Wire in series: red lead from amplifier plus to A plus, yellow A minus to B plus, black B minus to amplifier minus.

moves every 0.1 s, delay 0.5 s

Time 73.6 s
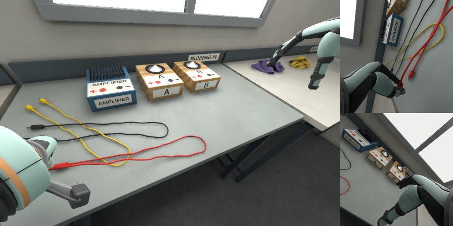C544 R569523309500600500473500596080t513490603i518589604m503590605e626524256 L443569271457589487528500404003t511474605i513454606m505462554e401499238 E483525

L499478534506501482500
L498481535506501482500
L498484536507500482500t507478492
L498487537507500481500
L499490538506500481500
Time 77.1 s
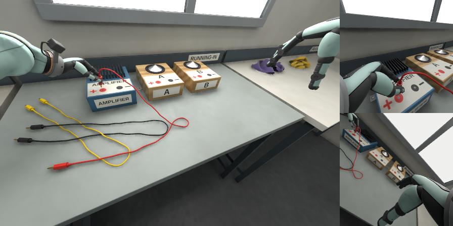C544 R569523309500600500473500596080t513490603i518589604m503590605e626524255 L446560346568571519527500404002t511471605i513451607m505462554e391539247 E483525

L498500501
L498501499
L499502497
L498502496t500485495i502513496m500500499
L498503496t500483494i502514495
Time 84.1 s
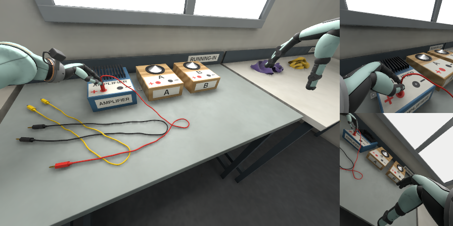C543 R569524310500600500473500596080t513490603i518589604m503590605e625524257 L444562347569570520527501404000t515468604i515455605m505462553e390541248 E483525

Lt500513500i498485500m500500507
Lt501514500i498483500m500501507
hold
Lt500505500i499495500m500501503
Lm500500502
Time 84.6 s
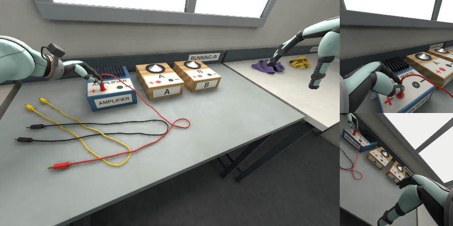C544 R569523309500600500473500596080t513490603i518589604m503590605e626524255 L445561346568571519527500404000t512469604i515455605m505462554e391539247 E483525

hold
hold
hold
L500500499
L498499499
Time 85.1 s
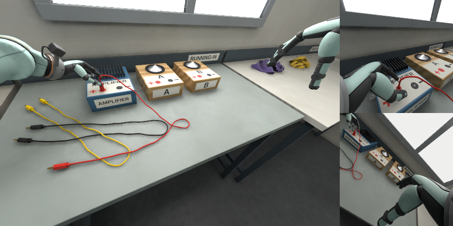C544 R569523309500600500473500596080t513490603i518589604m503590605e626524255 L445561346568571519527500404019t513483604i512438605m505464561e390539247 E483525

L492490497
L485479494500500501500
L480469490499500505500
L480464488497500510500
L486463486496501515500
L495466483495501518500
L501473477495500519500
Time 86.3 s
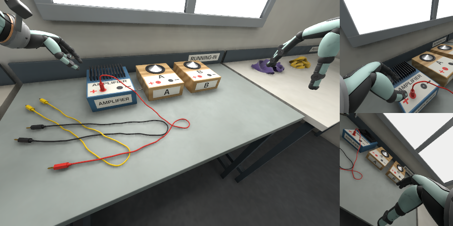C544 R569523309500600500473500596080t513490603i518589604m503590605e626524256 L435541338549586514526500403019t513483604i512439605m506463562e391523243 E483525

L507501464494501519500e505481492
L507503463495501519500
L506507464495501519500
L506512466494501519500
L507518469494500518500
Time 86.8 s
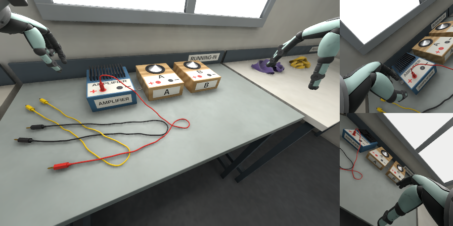C544 R569523309500600500473500596080t513490603i518589604m503590605e626524256 L437537319516599505525501403019t513483604i512439605m505463562e391513237 E483525

L507523471494500518500
L506526474494501519500
L505528477495501519500
L505531480495500519500
L504533483495500518500
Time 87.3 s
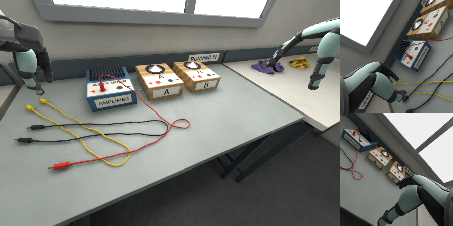C544 R569523309500600500473500596080t513490603i518589604m503590605e626524256 L439541300480598497523501403019t513483604i512439605m506463562e394504234 E483525

L503533485496501517500
L503532487496501515500
L502530488497500510500
L501525490499500505500
L500515493
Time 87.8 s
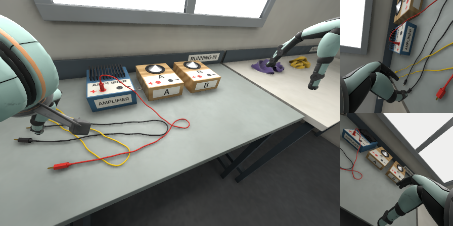C544 R569523309500600500473500596080t513490603i518589604m503590605e626524256 L441557288447584488522501403019t513483604i512439605m506463562e406498241 E483525

hold
L500500498
L500499499
Le496505502
hold
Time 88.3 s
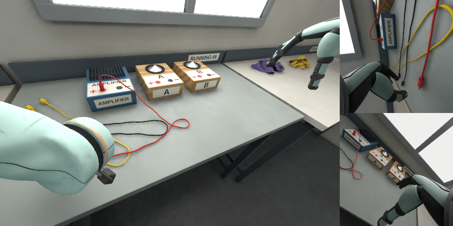C544 R569523309500600500473500596080t513490603i518589604m503590605e625524256 L442572282430570486521501402019t513483604i512439605m506463562e417499250 E483525

hold
L497511499500499500500t500498500i500502500
L495523499499498500500t500496500i501503500
L495524499499498500500t500498500i500501500
L497518499500498499500t500497500i500502500
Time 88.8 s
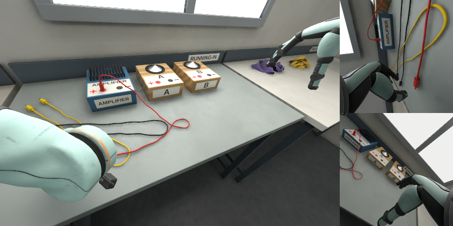C544 R569523309500600500473500596080t513490603i518589604m503590605e625524256 L442573282431571485521501402019t513483604i512439605m506463562e416500250 E483525

L499512498t500494499i500506499m500500498
L499508498t500499500i500501500m499500500
L499506498t500502500i500499500e498511505
L500504499m500500501
L500502499
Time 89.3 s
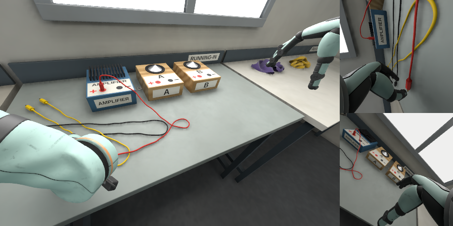C544 R569523309500600500473500596080t513490603i518589604m503590605e625524255 L440582282431570483524500403015t513480604i513441605m505463562e418505255 E483525

Lt501497501i500503501
hold
hold
Lt501494500i501506500
Lt501494500i501507500
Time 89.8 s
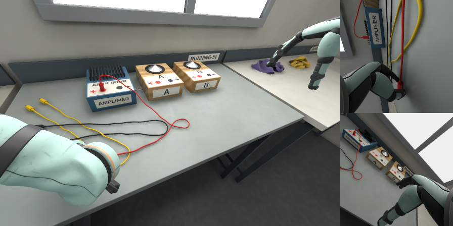C544 R569523309500600500473500596080t513490603i518589604m503590605e625524256 L440586282432571483525500403013t512479604i512442605m505463562e418508257 E483525

Lt501493500i501508500
L498502498t501494499i501509499
Lt501494500i502511499
Lt501498499i502509498
Lt501495499i502512497m500500499
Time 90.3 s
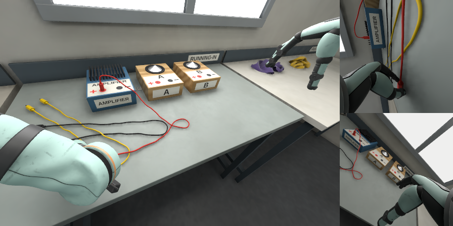C544 R569524309500600500473500596080t513490603i518589604m503590605e625524256 L440586282431571483525500403009t512475605i512444606m505463562e418508257 E483525

Lt501492497i502514495m500500497
hold
L498501497t501491497i502515495m500500497
L498499497m500500497
L499495497
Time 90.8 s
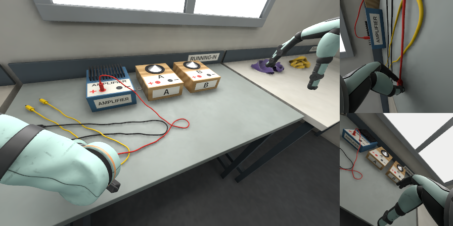C544 R569524309500600500473500596080t513490603i518589604m503590605e625524256 L440586282431571483524501403003t512471605i512446607m505463562e418508257 E483525

L499488498500500497500i502513497m500500497
L499478498502499493500t500493498i502509498
L498469498504497487500t500494498i501507498
L497466499504496484500
L497468499505496483500t500492498i501508498m500500501
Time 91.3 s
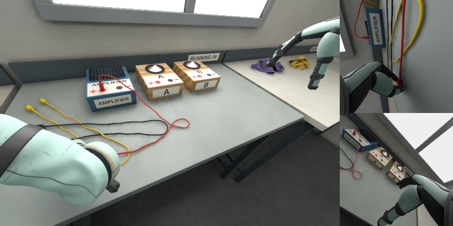C544 R569523309500600500473500596080t513490603i518589604m503590605e625524256 L440585282432571483525500403002t513470605i513449606m505463558e417507256 E483525

L498477499504497487500t500491498i501508498
L499489499502499494500t500490497m499500500
Lt500489497i501510497m500500499
L500499499i502511497m500500498
Lt500490497
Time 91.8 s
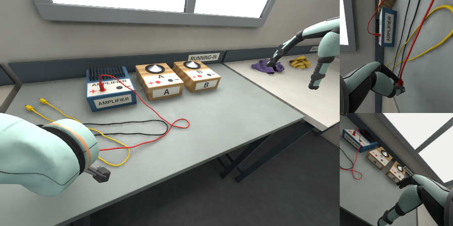C544 R569523309500600500473500596080t513490603i518589604m503590605e625524256 L440572282448584484529500404003t513472605i513450606m506463556e403502242 E483525

Lm500499498
hold
L499500499
hold
hold
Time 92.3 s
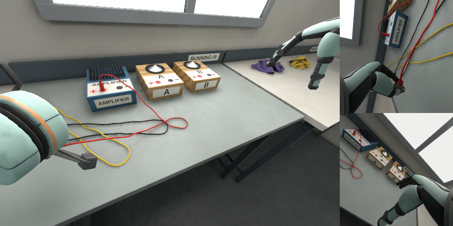C544 R569523309500600500473500596080t513490603i518589604m503590605e625524256 L440568282456589486530500405002t513471605i513450607m505463555e401501240 E483525

L500499498
hold
L500497500500499499500t501487496i502512496e497505502
L504486507501499496500t501482493i503517493
L508473514503498492500t501480492i503519492
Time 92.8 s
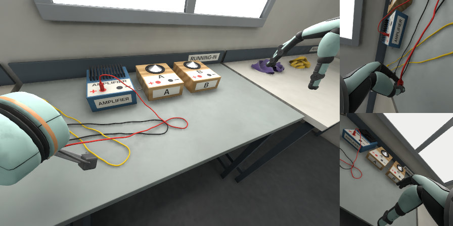C544 R569523309500600500473500596080t513490603i518589604m503590605e626524256 L440569282456589486530500405003t513471605i513450607m505462554e401502240 E483525

L511464520504498489500m500500499
L514460524505497486500t501486495i500514495
L516460528506497485500t502489497i501512496
L517464531506497485500t502487495i501514495
L519469534506497485500t502484494i503516494
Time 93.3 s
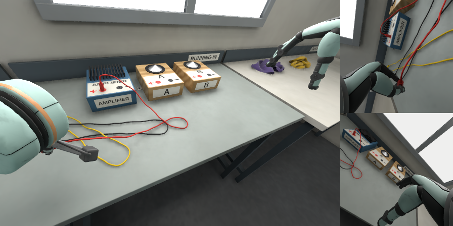C544 R569523309500600500473500596080t513490603i518589604m503590605e626524256 L442563285462592487532500405002t513470605i515450606m505462554e400501239 E483525

L521473536507497485500t502482494i503517494
L523479538507497486500t502481493i503519493
L524485540507497486500
L524491541508497485500
L525495541508497485500t502482493
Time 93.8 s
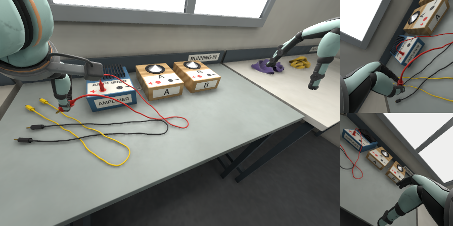C544 R569523309500600500473500596080t513490603i518589604m503590605e626524256 L452544302489599494537499407002t513471605i513450606m505462553e403500240 E483525

L526498542508497486500
L525500542509496486500
L526501542509496485500
L526502542509497485500
L526506541509497486500
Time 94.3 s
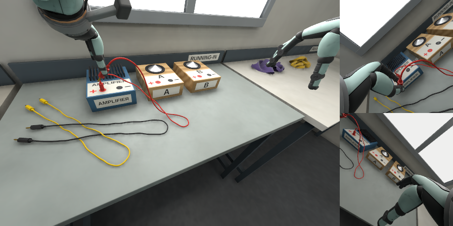C544 R569523309500600500473500596080t513490603i518589604m503590605e625524256 L467536325516598506543498410002t513470605i513450606m505462553e413504252 E483525

L525511541509496486500
L524518539510496486500
L522525534510497486500
L516532525509497488500
L511535516507497490500
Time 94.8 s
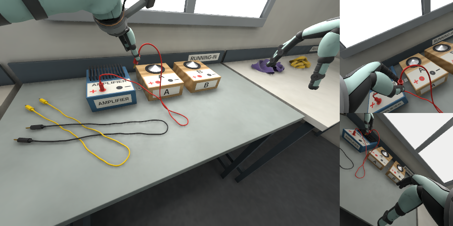C544 R569523309500600500473500596080t513490603i518589604m503590605e625524255 L482537349541589521548499412002t513470605i513450606m505462553e427513263 E483525

L507531508505498493500
L503523503503499496500t501485495i503517494
L501513500t500489497i502512496
Lt500490497i502510497
L500500498i501510497
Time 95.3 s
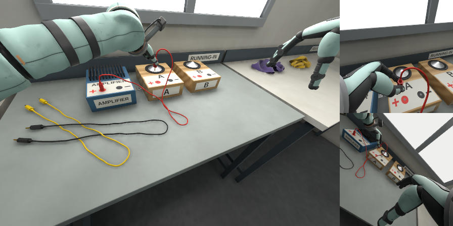C544 R569523309500600500473500596080t513490603i518589604m503590605e625524255 L493551366558574535553499415002t513470605i513450606m505462553e436528270 E483525

hold
hold
hold
hold
hold
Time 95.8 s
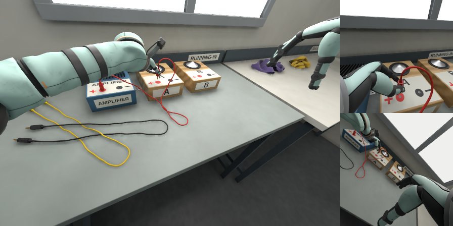C544 R569523309500600500473500596080t513490603i518589604m503590605e625524255 L494558368560571538554499416002t513471605i514450607m505462553e436532271 E483525

L499496498
hold
hold
hold
L500502497
L501505497
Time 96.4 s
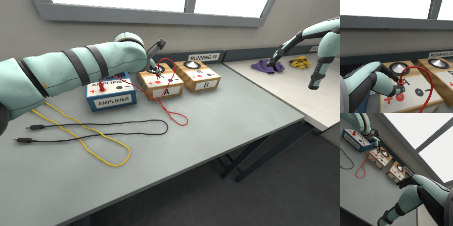C544 R569523309500600500473500596080t513490603i518589604m503590605e625524255 L494558368560571538554499416002t513471605i513450607m505462553e436532271 E483525

L500505498
L500504498
L500504498
L499504498
L499503498
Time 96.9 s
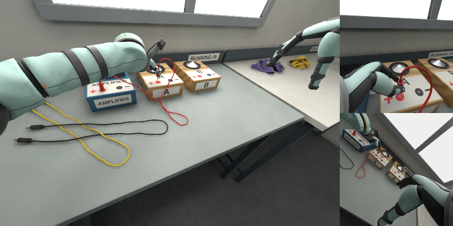C544 R569523309500600500473500596080t513490603i518589604m503590605e625524255 L494559367560571538554499416002t513471605i513450607m505462553e436533271 E483525

L499502497
L499501497
hold
Lt501487496i502512496
Lt501486495i502513495
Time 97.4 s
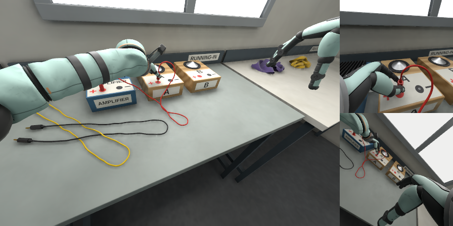C544 R569523309500600500473500596080t513490603i518589604m503590605e625524255 L494562367560571538554499416002t513471605i513450607m505462553e435534271 E483525

Lt501482493i503517493
L500502498t502473487i504526488m500500501
L500505498t503466481i506533481e503501501
L500507499i505534481
L499508499t504468482
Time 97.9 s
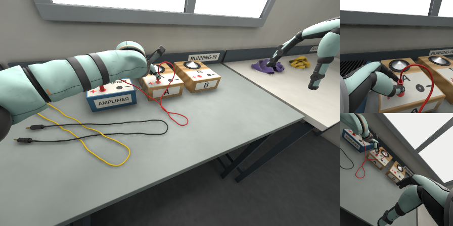C544 R569523309500600500473500596080t513490603i518589604m503590605e625524255 L494563367560571538554499416002t513471605i514450606m505462553e435535271 E483525

L499509498m500500499
L499510499
L500509500
L500506500
hold
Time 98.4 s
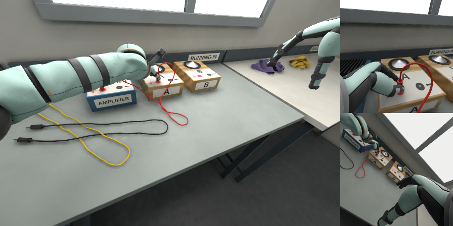C544 R569523309500600500473500596080t513490603i518589604m503590605e625524256 L494565367560570538554500416000t514468604i514450606m505462554e435535271 E483525

hold
L500502499
L500499499
L500497499
L499496499t501475488i504527487
Lt500491497i501510497
Lt501500500i500499500
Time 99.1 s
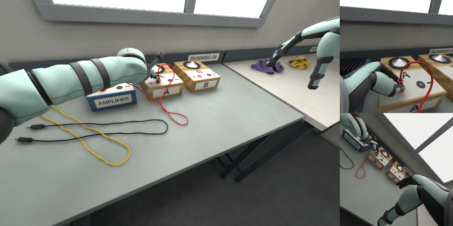C544 R569523309500600500473500596080t513490603i518589604m503590605e625524256 L494566368560570538554500416000t515468604i514450606m505462553e435536272 E483525

Lt501501500i500498500
L500498498i500498500
Lt501501499i500498499
Lt501504499i500495499m500500501
Lt500511499i499491499m500500502
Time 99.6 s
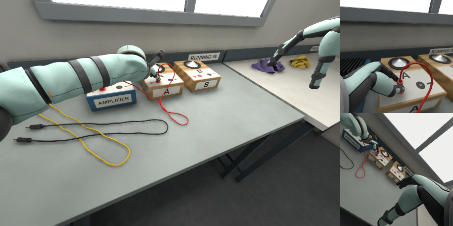C544 R569523309500600500473500596080t513490603i518589604m503590605e625524255 L494565367560571538554499416002t513470605i513450606m505462553e435535271 E483525

Lt499511500m500501506
Lm500500505
Lt499503501m500500505
Lm500500504
Lm500501504
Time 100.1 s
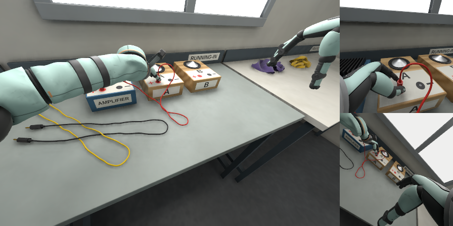C544 R569523309500600500473500596080t513490603i518589604m503590605e625524255 L494565367560571538554499416007t514473604i513445606m505462553e435535271 E483525

L499499498i500501500m500500502
Lm500500501
Lm500500501
L498498498
L493490494
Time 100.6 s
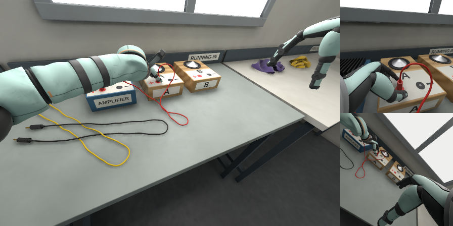C544 R569523309500600500473500596080t513490603i518589604m503590605e625524255 L494565367560571538554499416020t513483605i512438605m505463560e435535271 E483525

L487479489
L483466483
L484458479
L491452477e486472489
L498451477
L503456479
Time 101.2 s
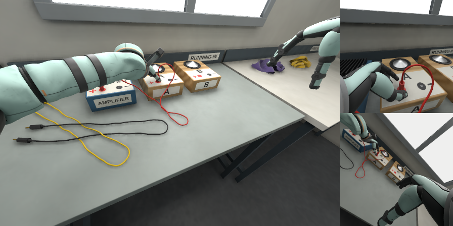C544 R569523309500600500473500596080t513490603i518589604m503590605e625524255 L491561365560571538554500416019t513483605i513439605m505463562e431532270 E483525

L505465483
L503480490
L500492496
hold
hold
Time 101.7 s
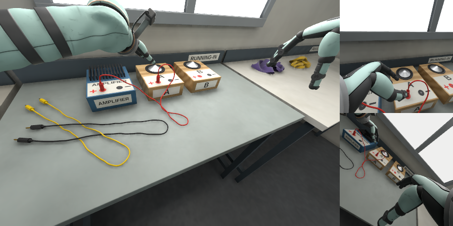C544 R569523309500600500473500596080t513490603i518589604m503590605e625524256 L488538354560570538554500416019t513483605i513439605m505463562e423519264 E483525

B500499500
B503494500
L500499498 B509484500
B516472500
B521461501
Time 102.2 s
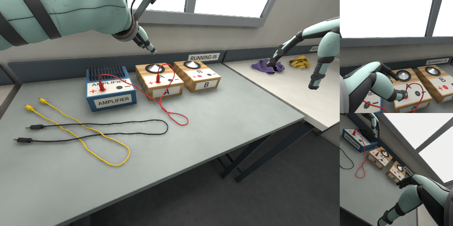C544 R569523309500600500473500596080t513490603i518589604m503590605e625524255 L489533352560571538554499416019t513483605i513439605m505463562e424516263 E483525

B525454501
B528449500
B529446500
B528446501
B527450501
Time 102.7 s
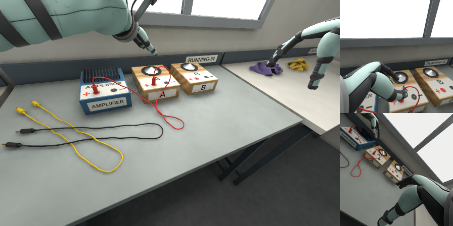C544 R569523310500600500473500596080t513490603i518589604m503590605e627524257 L489533353560570538554499416019t513483605i513439605m505463562e425516264 E483525

B524456500
B520464500
B514474500
B508485500
hold
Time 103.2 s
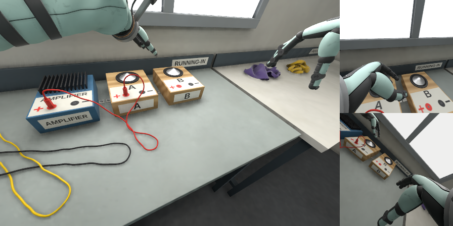C544 R569524309500600499473500596080t513490603i518589604m503590605e625524255 L489533352560571538554499416019t513483605i513439605m505463562e423516263 E483525

hold
hold
hold
hold
hold
